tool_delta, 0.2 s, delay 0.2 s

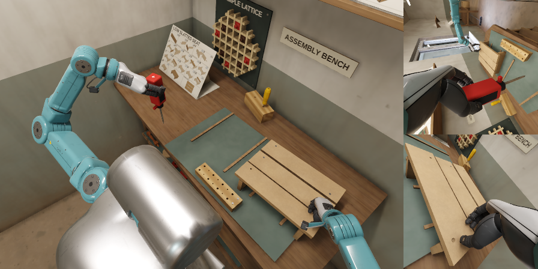R 393 828 311, 0 100 1, 32 -1 95, 29, tips 15 24 125, 24 68 126, 6 68 125. L -160 507 636, 50 61 62, -78 0 63, 36, tips 15 -21 124, 24 -72 126, 6 -71 125. Base. Camera 959, 0 77 64, 100 0 0

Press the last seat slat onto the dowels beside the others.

R500499524500500500498t501503500i500500500m500500500 L499499501500500500485t504464487i498521494m499518493 B500500500
